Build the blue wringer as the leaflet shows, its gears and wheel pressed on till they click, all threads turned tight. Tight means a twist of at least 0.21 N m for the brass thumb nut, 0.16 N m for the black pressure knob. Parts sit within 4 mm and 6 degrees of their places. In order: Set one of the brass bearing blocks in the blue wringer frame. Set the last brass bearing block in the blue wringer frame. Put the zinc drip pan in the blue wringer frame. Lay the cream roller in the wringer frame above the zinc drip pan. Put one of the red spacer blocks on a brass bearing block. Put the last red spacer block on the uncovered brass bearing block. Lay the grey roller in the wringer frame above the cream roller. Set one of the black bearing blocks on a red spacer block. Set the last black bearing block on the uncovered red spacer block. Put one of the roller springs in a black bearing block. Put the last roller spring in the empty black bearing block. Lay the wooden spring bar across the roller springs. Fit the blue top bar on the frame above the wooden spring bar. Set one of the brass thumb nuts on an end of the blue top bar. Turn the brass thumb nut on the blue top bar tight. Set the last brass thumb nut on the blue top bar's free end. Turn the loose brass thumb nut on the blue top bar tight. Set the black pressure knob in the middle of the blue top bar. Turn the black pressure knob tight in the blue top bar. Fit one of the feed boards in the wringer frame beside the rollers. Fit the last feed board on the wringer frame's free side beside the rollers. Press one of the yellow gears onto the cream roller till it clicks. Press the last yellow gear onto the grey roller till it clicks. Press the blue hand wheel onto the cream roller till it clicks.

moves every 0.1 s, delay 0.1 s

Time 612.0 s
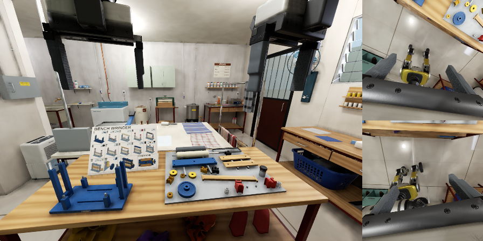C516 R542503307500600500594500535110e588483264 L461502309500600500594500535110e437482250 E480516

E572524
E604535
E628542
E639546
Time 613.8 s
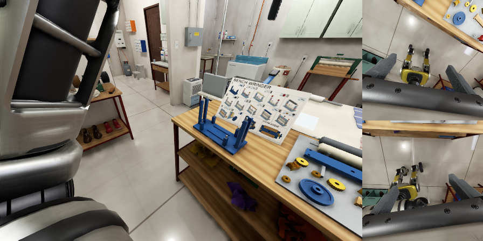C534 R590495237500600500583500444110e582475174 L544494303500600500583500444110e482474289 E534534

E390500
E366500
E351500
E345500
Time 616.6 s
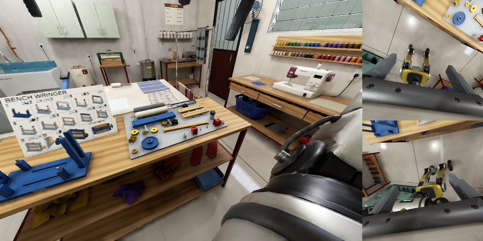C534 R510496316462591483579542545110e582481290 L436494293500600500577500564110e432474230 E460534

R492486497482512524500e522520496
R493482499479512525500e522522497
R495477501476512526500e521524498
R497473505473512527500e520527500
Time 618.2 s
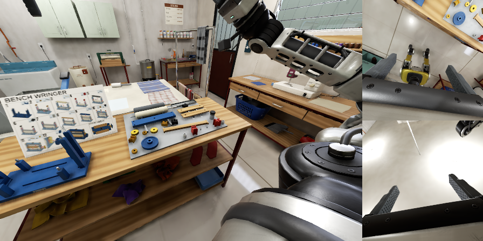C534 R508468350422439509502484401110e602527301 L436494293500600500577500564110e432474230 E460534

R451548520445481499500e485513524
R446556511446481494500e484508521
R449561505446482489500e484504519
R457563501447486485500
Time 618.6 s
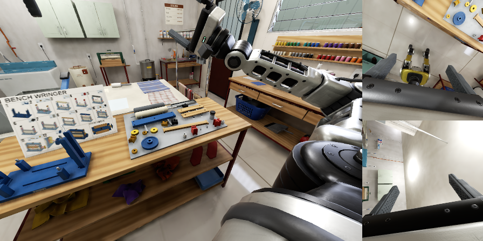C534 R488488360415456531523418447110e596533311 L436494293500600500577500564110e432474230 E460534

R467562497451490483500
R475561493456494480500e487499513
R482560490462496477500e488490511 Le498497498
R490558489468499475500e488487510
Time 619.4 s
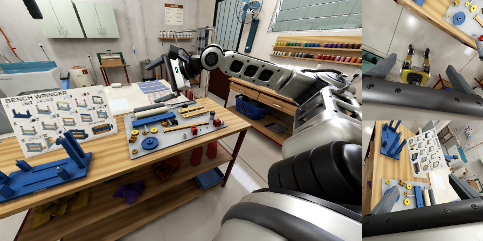C534 R471538354416549522471424557110e584529321 L436495293500600500577500564110e432474230 E460534

R526534493485509472500e488485506
R530528494487510473500e488485505
R533521495489511474500e490484503
R535515495491511474500e491483502
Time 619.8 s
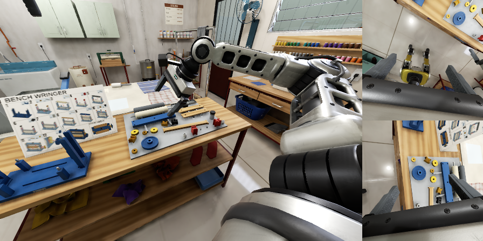C534 R481552351445582516455455577110e579522324 L436494293500600500577500564110e432474230 E460534

R536510495493512475500e490484502
R536505496494512477500e491485501
R535501496496512478500e494485499
R534497497497511480500e493486499
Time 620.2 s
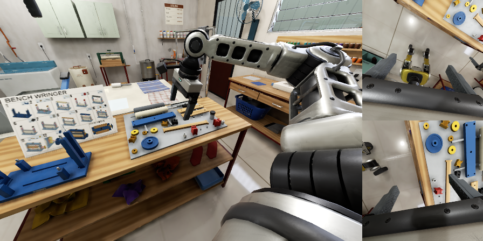C534 R496557349480597512458481589110e576515325 L436494293500600500577500564110e432474230 E460534

R532494497498511481500e494486498
R529492497498510483500e495487498
R526491496499510485500e496489498
R523491497500509486500e496490498
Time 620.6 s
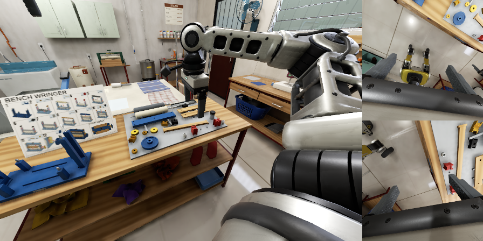C534 R510554348509599509469494595110e574510324 L436494293500600500577500564110e432474230 E460534

R520491497500507488500e497492498
R517491497500506490500e498493498
R514492498500505492500e498494498
R510494499500504494500
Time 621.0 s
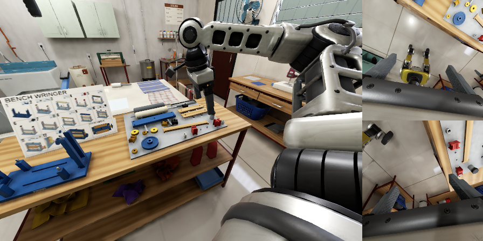C534 R519551347527596507480499598110e573506323 L436494293500600500577500564110e432474230 E460534

R506496499500503496500
R503498499
hold
R501500500
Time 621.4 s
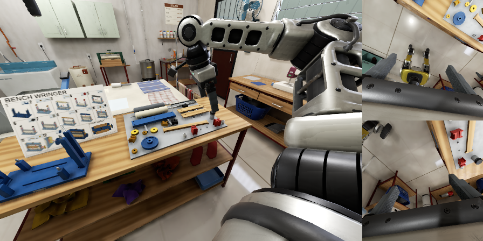C534 R522549346534594505484500599110e572505322 L436494293500600500577500564110e432474230 E460534

hold
hold
B502500500
B513500500
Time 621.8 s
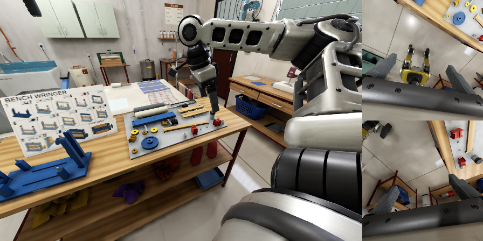C534 R522549346534594505484500599110e572505322 L436494293500600500577500564110e432474230 E460534

B528500500
B539500500
B539500500
B528500500
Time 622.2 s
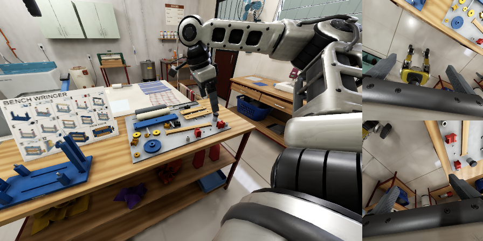C534 R522549346533594505484500599110e572505322 L436494293500600500577500564110e432474230 E460534

B512500500
B502500505
B502500512
B506500521
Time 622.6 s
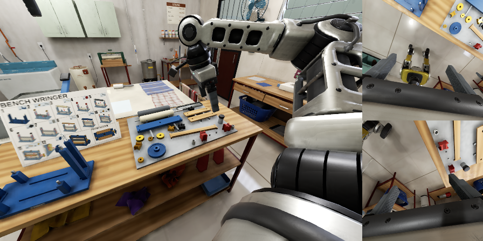C534 R522549346534594505484500599110e572505322 L436494293500600500577500564110e432474230 E460534

R497501502 L497501502 B510500529
B513500537
B515501543
B517501550
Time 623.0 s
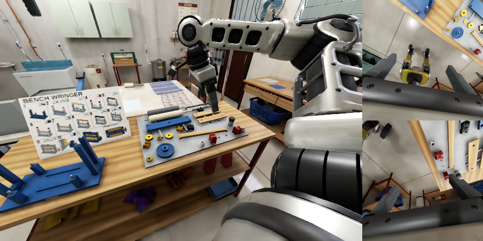C534 R522549346533594505484500599110e572505322 L435494293500600500577500564110e432474230 E460534

R499500500 B520501557
L499500500 B522501563
R499500500 B523502568
L499500499 B524502572
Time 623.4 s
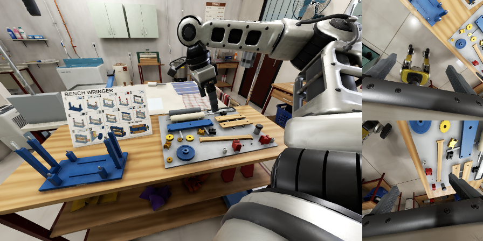C534 R522549346533594505484500599110e572505322 L435494293500600500577500564110e432474230 E460534

B526502576
R499500500 B527502579
B528502582
B529502584
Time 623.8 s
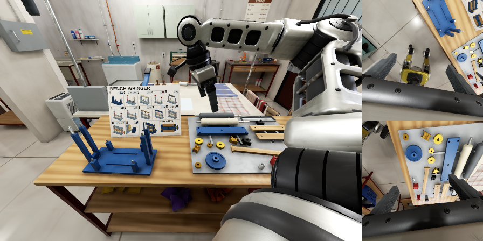C534 R521549346534594505484500599110e572505322 L435494293500600500577500564110e432474230 E460534

B529502585
B529502585
B529502584
B528502583
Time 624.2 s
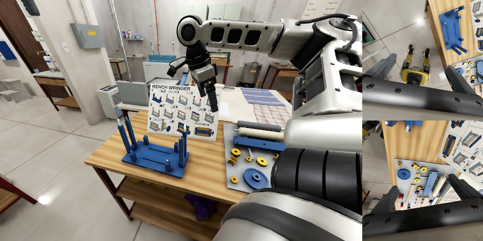C534 R521549346534594505484500599110e572505322 L435494293500600500577500564110e432474230 E460534

B527502581
B526502578
B526502574
B524502570
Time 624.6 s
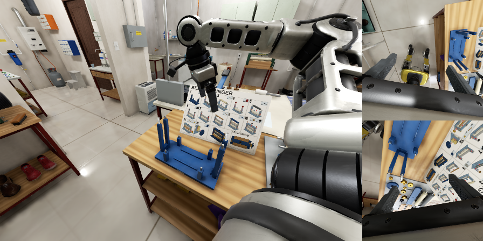C534 R521549346534594505484500599110e572505322 L435494293500600500577500564110e432474230 E460534

B522501565
B520501559
B518501553
R501500500 B516501547
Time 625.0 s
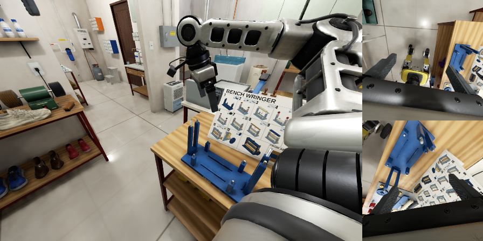C534 R521549346534594505484500599110e572505323 L435494293500600500577500564110e432474230 E460534

L500500500 B514500540
L501500500 B511500532
R502500500 B508500524
B505500516
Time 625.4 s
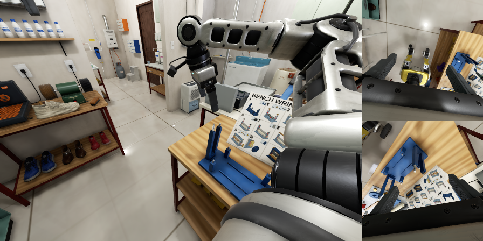C534 R522549346534594505484500599110e572505322 L435494293500600500577500564110e432474230 E460534

L501500500 B503500508
B499500502
R501500500 B492500500
B483500500
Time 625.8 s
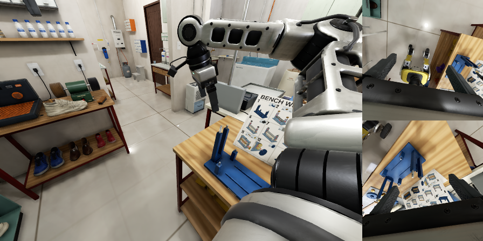C534 R522549346534594505484500599110e572505322 L436494293500600500577500564110e432474230 E460534

B473500500
B465500500
B458500500
B452500500
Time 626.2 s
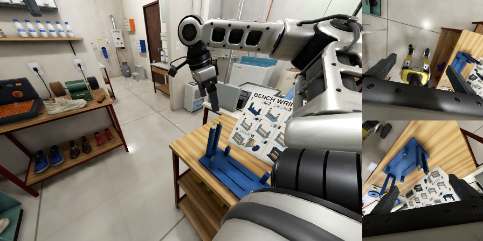C534 R522549346534594505484500599110e572505322 L435494293500600500577500564110e432474230 E460534

B445500500
B440500500
B435500500
B432500500
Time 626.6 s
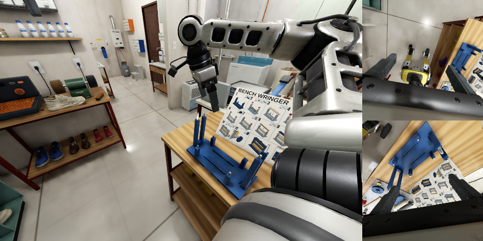C534 R522549346534594505484500599110e572505322 L436494293500600500577500564110e432474230 E460534

B430500500
B429500499
B428500499
B429500500
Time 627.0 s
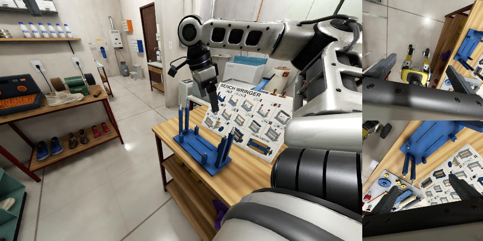C534 R522549346534594505484500599110e572505322 L436494293500600500577500564110e432474230 E460534

B431500500
B435500500
B439500500
B443500500
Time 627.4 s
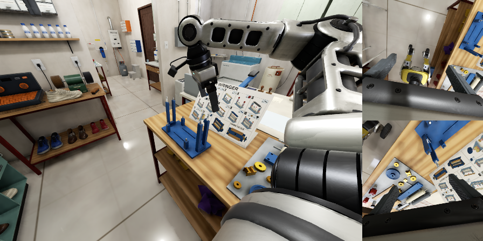C534 R522548346533594505484500599110e572505323 L436494293500600500577500564110e432474230 E460534

B449500500
B456500500
B464500500
B471500500
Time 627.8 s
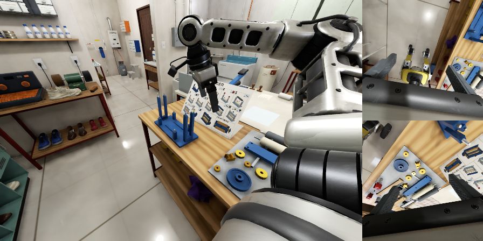C534 R522548346533594506484500599110e572505323 L435494293500600500577500564110e432474230 E460534

B480500500
B489500499
hold
hold
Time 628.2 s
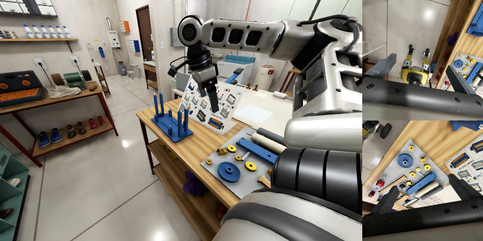C534 R522548346533594506484500599110e572505323 L435494293500600500577500564110e432474230 E460534

hold
hold
hold
hold
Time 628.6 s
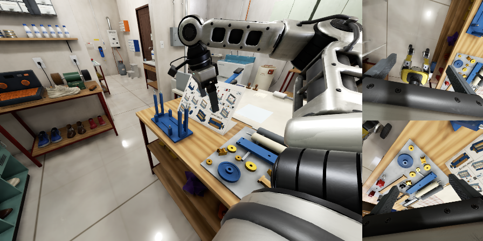C534 R522549346533594505484500599110e572505322 L435494293500600500577500564110e432474230 E460534

hold
R504508501500500500460
R508518502500500500460
R514531503500500500460
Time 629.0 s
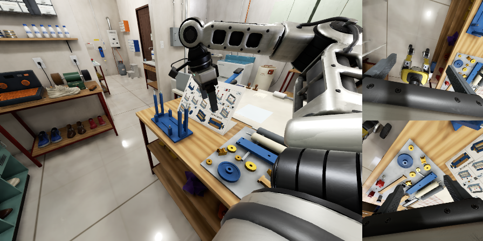C534 R523551347533594505484500599074e573506323 L436494293500600500577500564110e432474230 E460534

R518541504
R521547505500499500500e520535499
R522549505e520539497
R522550505e520538494
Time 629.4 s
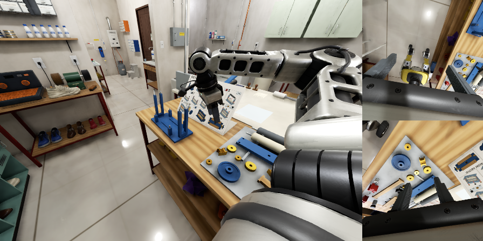C534 R531568348534594505483500599049e580517322 L436494293500600500577500564110e432474230 E460534

R523549505e517533492
R523549505e516527491
R522549505
R521547505
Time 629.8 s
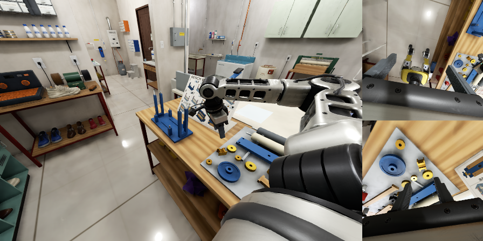C534 R540590350534594505483500599049e587531319 L435494293500600500577500564110e432474230 E460534

R519543505500499500500
R515533504
R510521502
R505510501
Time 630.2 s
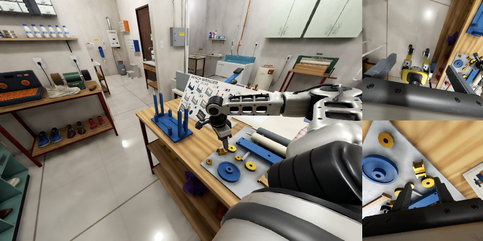C534 R548606352534594506483500598049e591536316 L435494293500600500577500564110e432474230 E460534

hold
hold
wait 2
R500507498
R500515497501501500500
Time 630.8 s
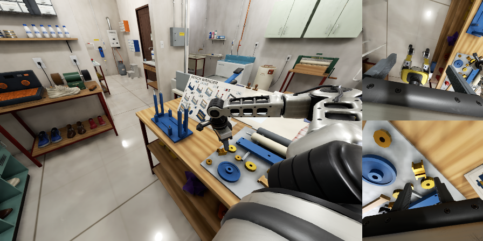C534 R549607352534594506483500598049e591536316 L435494293500600500577500564110e432474230 E460534

R500519497
R500518498
R500516499
R500514500
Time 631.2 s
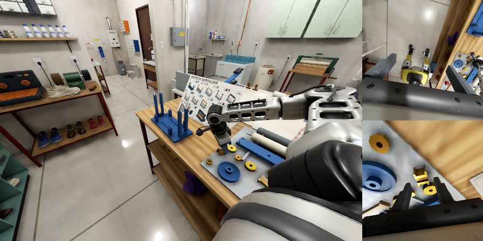C534 R549614351534594506483499599049e590536317 L436494293500600500577500564110e432474230 E460534

R500512500
R500509500e496502503
R500505500e498502501
Re499502500
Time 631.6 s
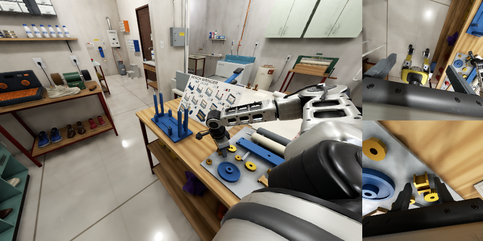C534 R549619351534594506483500599049e588536319 L435494293500600500577500564110e432474230 E460534

hold
R500500500
R500500500500500500497 Le505497498
hold
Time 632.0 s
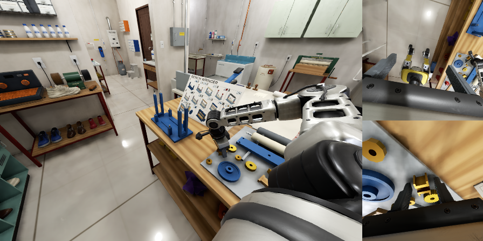C534 R549620351534594506483499599049e588536319 L435494293500600500577500564110e432474230 E460534

R500500500500500500497
hold
R500500500500500500497
hold
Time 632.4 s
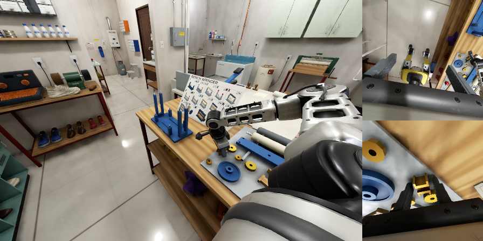C534 R549620351534594506483499599040e588536319 L436494293500600500577500564110e434473230 E460534

R500500500500500500497
hold
R500500500500500500497
hold
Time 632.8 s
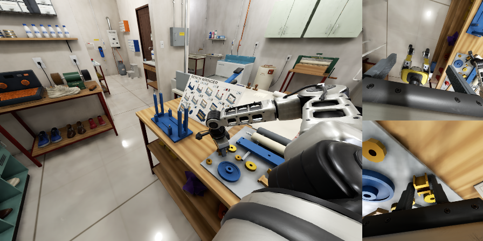C534 R549620351534594506483499599034e588536319 L436494293500600500577500564110e434473230 E460534

R500500500500500500497
hold
R500500500500500500497
hold
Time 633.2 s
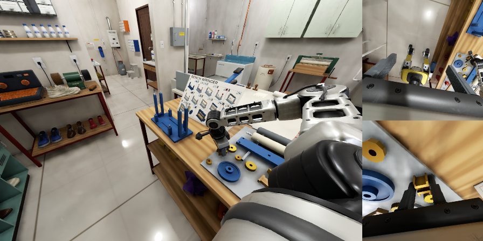C534 R549620351534594506483499599028e588536319 L436494293500600500577500564110e434473230 E460534

R500500500500500500497
hold
R500499500
R500493500
R500484500
R500473500
